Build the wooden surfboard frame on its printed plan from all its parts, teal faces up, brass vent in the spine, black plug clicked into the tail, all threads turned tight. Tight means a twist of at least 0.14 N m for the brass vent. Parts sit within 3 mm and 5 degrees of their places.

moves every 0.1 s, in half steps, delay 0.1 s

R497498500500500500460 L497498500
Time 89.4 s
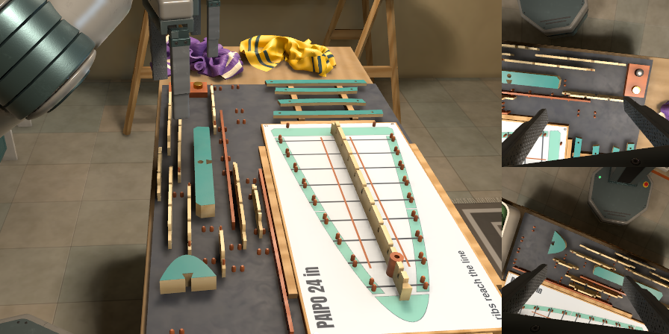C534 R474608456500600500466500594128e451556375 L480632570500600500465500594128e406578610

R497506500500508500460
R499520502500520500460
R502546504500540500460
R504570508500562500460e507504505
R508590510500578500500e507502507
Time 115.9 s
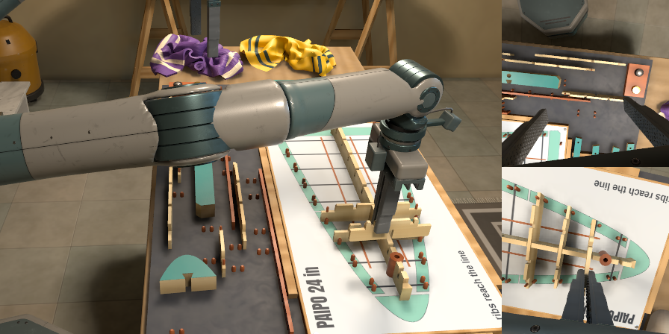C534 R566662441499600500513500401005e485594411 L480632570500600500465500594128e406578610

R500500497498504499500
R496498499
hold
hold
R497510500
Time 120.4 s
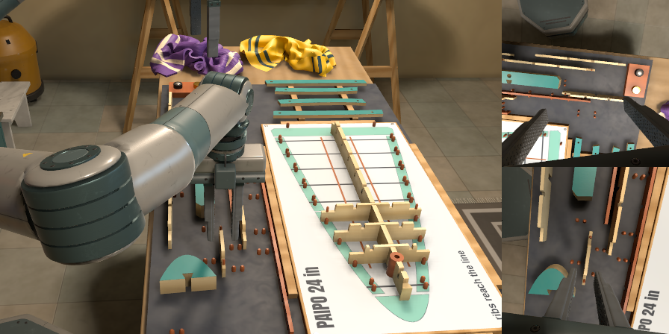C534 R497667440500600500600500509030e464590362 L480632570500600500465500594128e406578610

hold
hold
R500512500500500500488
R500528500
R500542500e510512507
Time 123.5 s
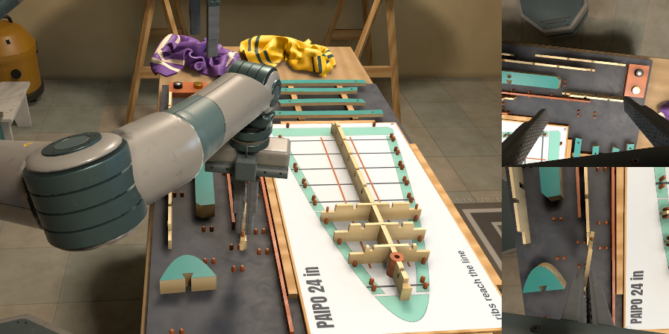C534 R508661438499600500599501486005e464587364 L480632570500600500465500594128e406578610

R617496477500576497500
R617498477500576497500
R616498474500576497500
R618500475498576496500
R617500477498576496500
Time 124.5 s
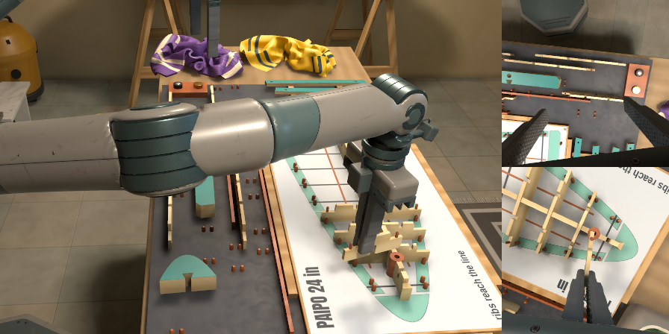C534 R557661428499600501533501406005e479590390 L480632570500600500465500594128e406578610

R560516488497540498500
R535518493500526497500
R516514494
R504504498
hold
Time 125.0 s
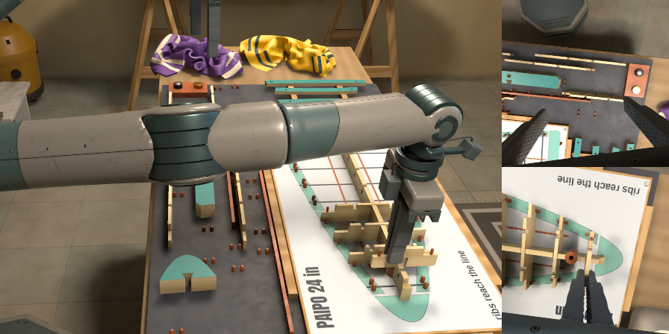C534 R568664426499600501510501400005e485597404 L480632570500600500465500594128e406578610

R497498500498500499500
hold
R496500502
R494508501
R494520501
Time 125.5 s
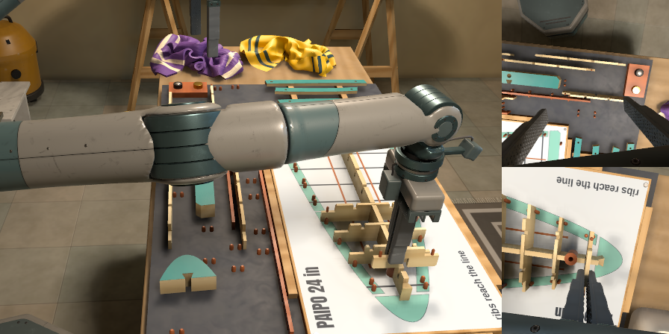C534 R568664426500600500510500400005e485597405 L480632570500600500465500594128e406578610

R496532499
R494540501
R496536502
R496530502
R496526499
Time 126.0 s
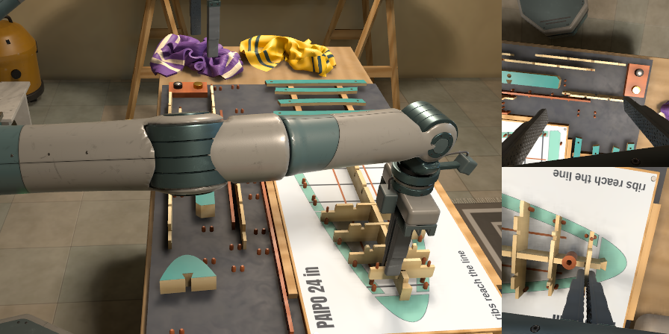C534 R568671426500600500510500400005e485600403 L480632570500600500465500594128e406578610

R496528499
R496522499
R496514499500500500510
R496504499498500499508
hold
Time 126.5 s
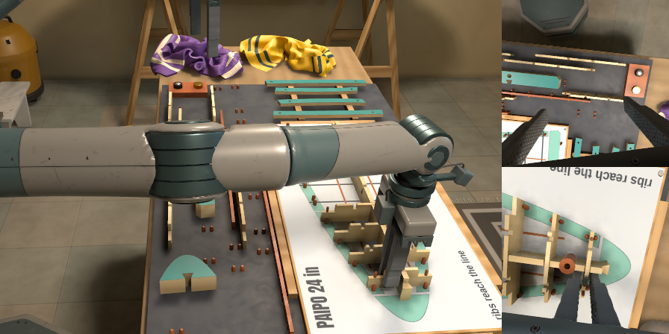C534 R568676426500600500510500400015e486602402 L480632570500600500465500594128e406578610

hold
hold
R496496502
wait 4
R496496499
hold
hold
R494484501
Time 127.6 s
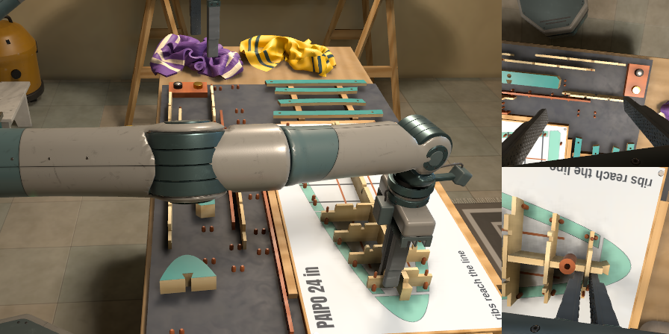C534 R568676426500600499510499400013e485602402 L480632570500600500465500594128e406578610

R494472501
R497450500
R497438500
R497440500
R497450500
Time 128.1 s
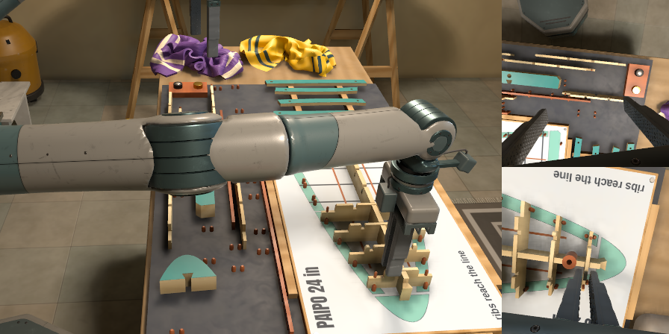C534 R568668426500600499510499400013e485600403 L480632570500600500465500594128e406578610

R497470500
hold
hold
hold
hold
B502506501
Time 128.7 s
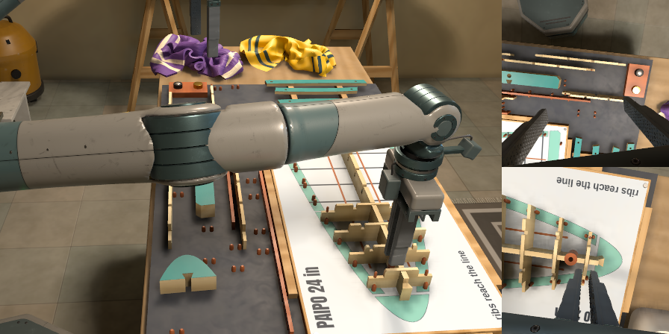C534 R568664426500600499510499400013e485597405 L480632570500600500465500594128e406578610

B506517502
R494496505500500500500 B511529502
B516540503
B519549505
B521556505
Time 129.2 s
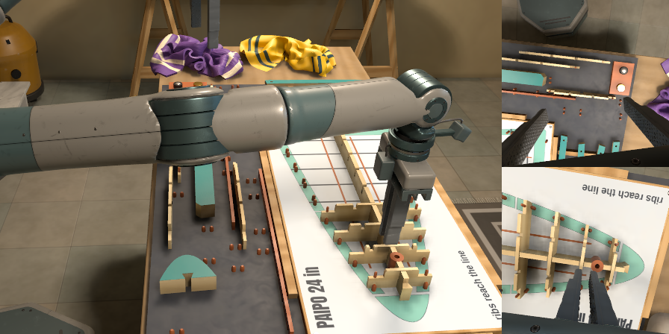C534 R569664442500600500511500401013e485597417 L479632585500600500465500593128e405578622

B523559505
R495496497 B523560505
B522559506
B521556506
B519549505
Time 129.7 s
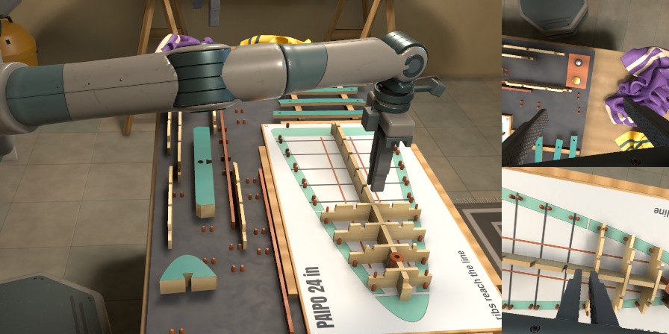C534 R570664480500600499513499401013e487597453 L477632622500600500463500593128e402578656

B515540504
B511530503
B507518502
hold
hold
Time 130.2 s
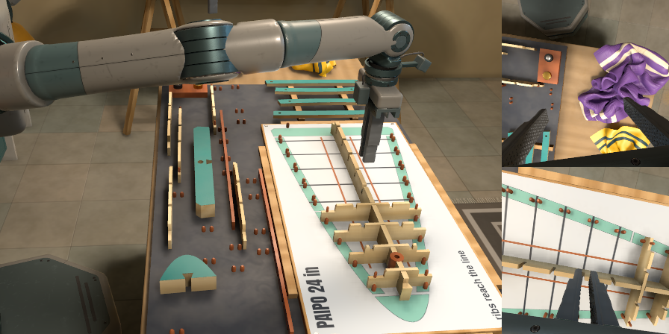C534 R569663501500600499514499401013e487597475 L475633642500600500462500592128e400578677

hold
hold
hold
hold
hold
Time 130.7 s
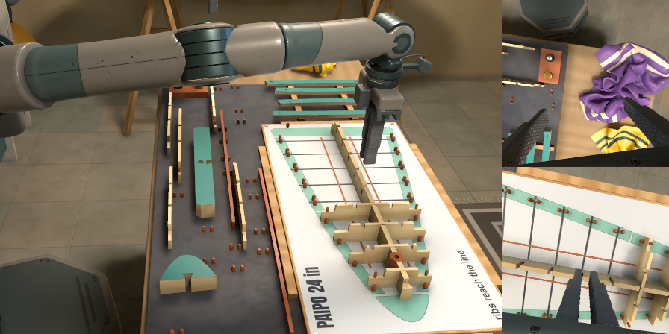C534 R570664500500600500514500401013e487597475 L476632641500600500462500592128e400578677

hold
R479498492500488500517
R459498488500476500500
R430496478500456500500
R407496469500442500500
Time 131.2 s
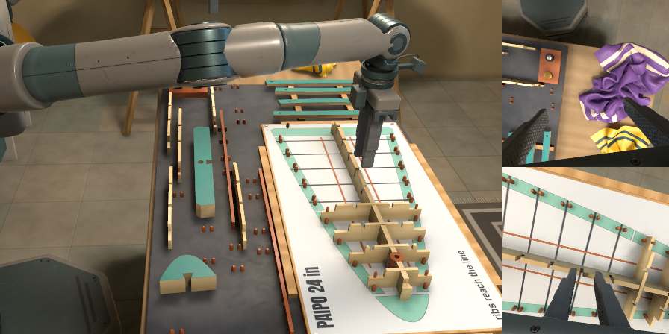C534 R566664499500600499522499402030e486596471 L476632641500600500462500592128e400578677

R387496459502426501500
R369496454502416501500
R358496452502408501500e433496362
R352496450500404503500
R349498450500402503500
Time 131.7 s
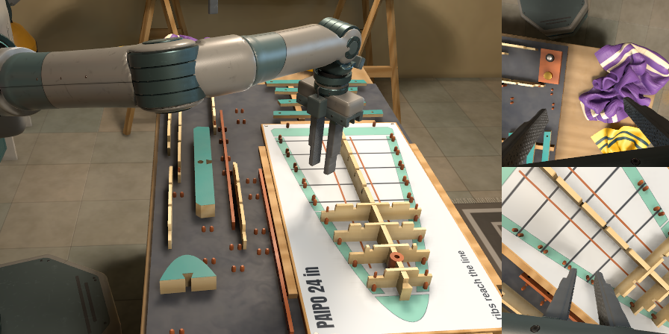C534 R542664490502600499570498429030e474592442 L476632640500600500462500592128e400578677

R350498449500402503500
R354500451500404503500
R358502452499406504500e426542407
R381510460499422504500e440538429
R413522471499444504500
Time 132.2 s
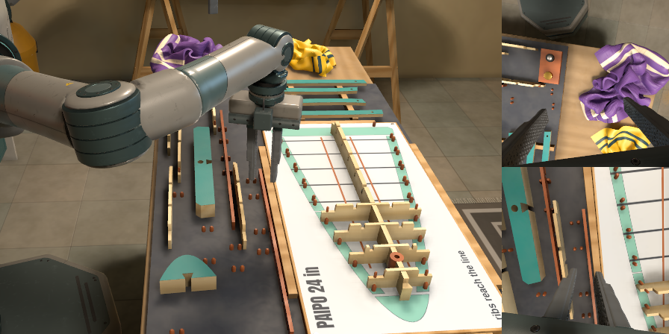C534 R512664480502600500600498490030e458598416 L476632640500600500462500592128e400578677

R450522484500468503500
hold
hold
hold
R496498499499500502500
hold
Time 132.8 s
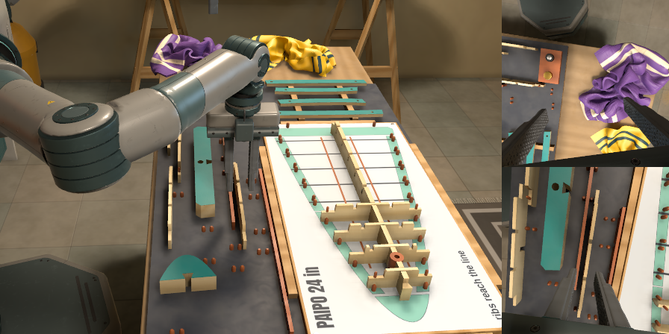C534 R504668477500600501600500510030e451603409 L476632641500600500462500592128e400578677

R497502500499500502488
R499512502
R499524502
R499536502
R497542500
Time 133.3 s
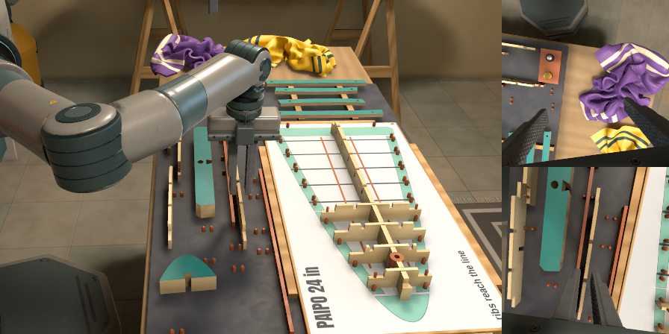C534 R504670477499600500600501510018e452604410 L476632641500600500462500592128e400578677

R497542500
R497536500
R497522500
hold
hold
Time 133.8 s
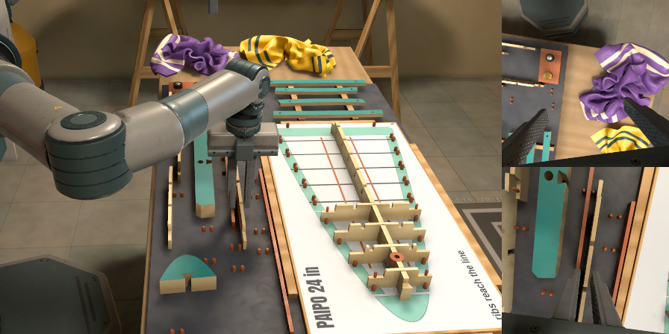C534 R504678477499600500600501510018e452606409 L476632640500600500462500592128e400578677

R497498500498500499482
hold
hold
R496498502500500500500
hold
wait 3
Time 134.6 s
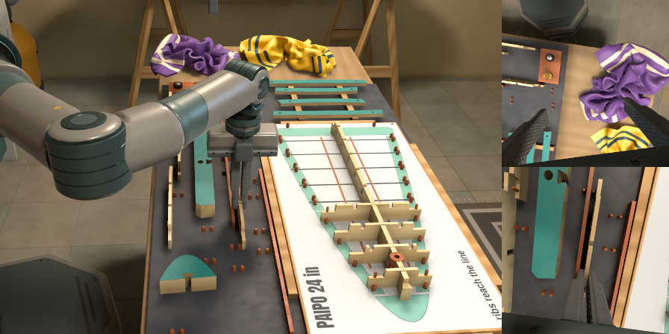C534 R504678477500600500600500510005e452606409 L476632640500600500462500592128e400578677

R499498502
R500498503
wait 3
R499496502
R499484502
R499464502
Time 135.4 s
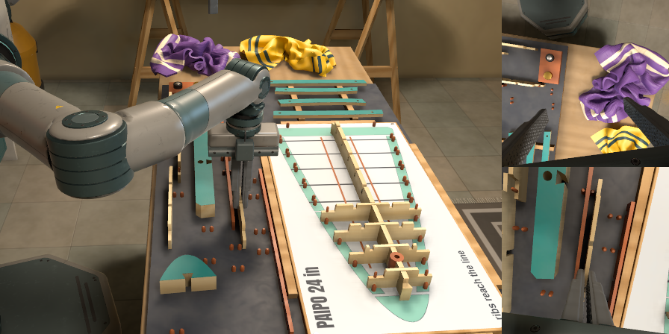C534 R504678477499600500600501510005e453606410 L476632640500600500462500592128e400578677

R499430502e501472508
R504406505500504500500
R524408522500522500500
R548426539499542502500
R571456552497560500500
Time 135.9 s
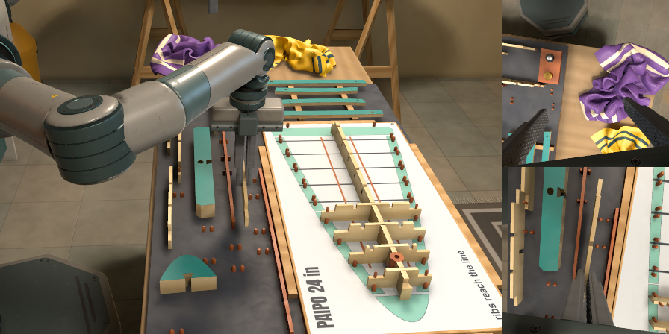C534 R507664479500600500600500503005e453601411 L476632640500600500462500592128e400578677

R585478560498570499500e563452584
R587492564500574497500e561458587
R589496565501574496500e559464590
R587498564501574496500
R589498565500576497500
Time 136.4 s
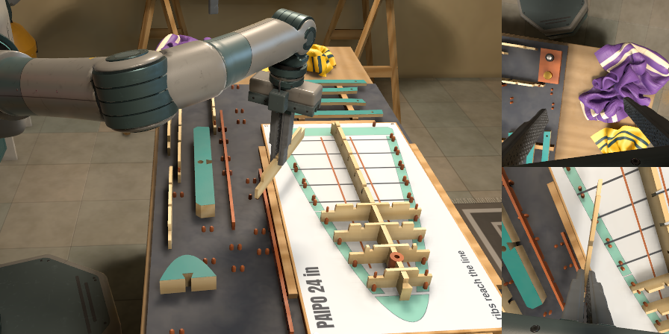C534 R524660491499600499589501454005e465591428 L476632640500600500462500592128e400578677

R590498563500576497500
R590498566500576497500
R589498565501576496500
R589498565501574496500
R588498562500574497500e546506625
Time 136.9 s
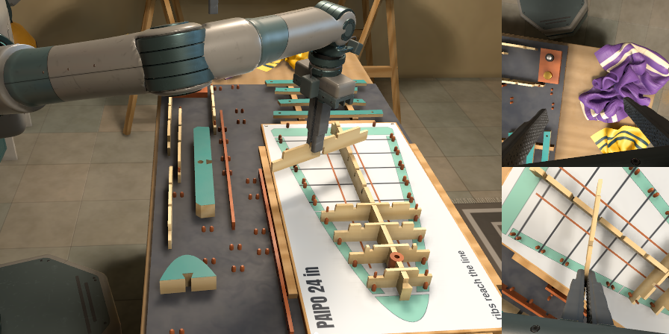C534 R544660505499600500552501414005e477588449 L476632641500600500462500592128e400578677

R585502560500570497500e544512629
R566510549500556497500
R545518534500540497500
R523516516500522497500
hold
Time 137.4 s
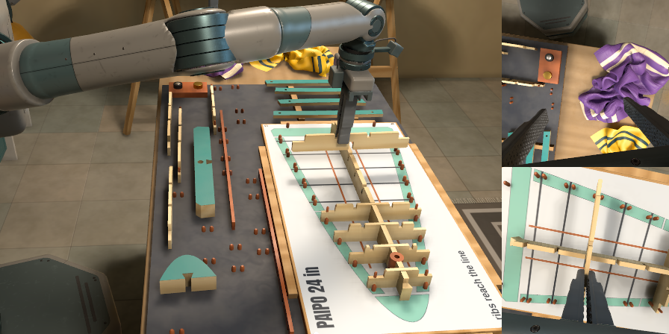C534 R559662515499600500512500401005e485590471 L476633641500600500462500592128e400578677

hold
hold
hold
hold
R496508499
R494518498
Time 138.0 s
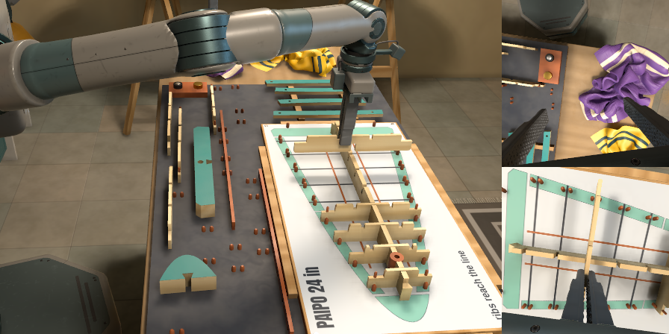C534 R559663516500600500510500400005e485591473 L476632641500600500462500592128e400578677

R494532498
R494538498
R496536499
R497530500
R497526500
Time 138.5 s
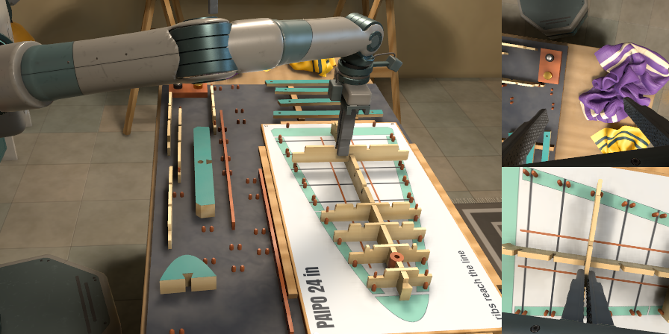C534 R559670515500600500510500400005e486594471 L476632641500600500462500592128e400578677

R497528500
R497522500
R497514500501500498510
R497504500501500498508
hold
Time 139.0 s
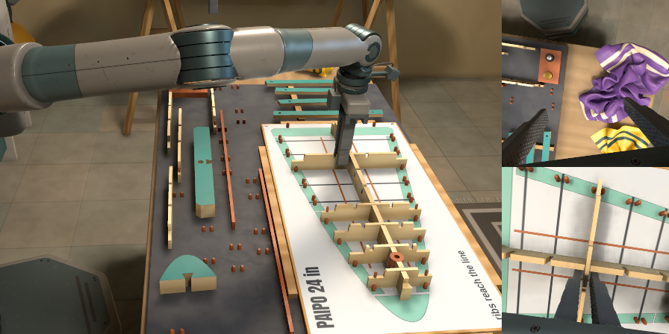C534 R559675515500600500510500400015e486597471 L476632641500600500462500592128e400578677

hold
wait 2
R497480500
R493460500498496499500
R468438497498482499500
R437432492500464500500
